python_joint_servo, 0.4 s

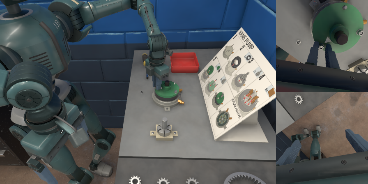R joints -25 128 31 116 -59 76 -139, 385 -287 245, 0 0 -100, 0 -100 0, 110. L joints 101 47 -115 107 93 -71 -69, 440 211 79, 0 -1 -100, 80 -60 1, 17. Torso joints 428. Base. Camera 639 -440 636, -31 69 -66, 93 37 -6
right.servo_j([-0.444, 2.240, 0.545, 2.024, -1.025, 1.322, -2.430])
right.gripper.move(0.110)
left.servo_j([1.770, 0.826, -2.008, 1.873, 1.619, -1.244, -1.204])
left.gripper.move(0.017)
torso.move(0.428)
base.move(0.000, 0.000, 0.000)

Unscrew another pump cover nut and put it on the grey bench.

right.servo_j([-0.445, 2.240, 0.544, 2.025, -1.026, 1.321, -2.430])
left.servo_j([1.753, 0.830, -1.987, 1.875, 1.606, -1.258, -2.134])
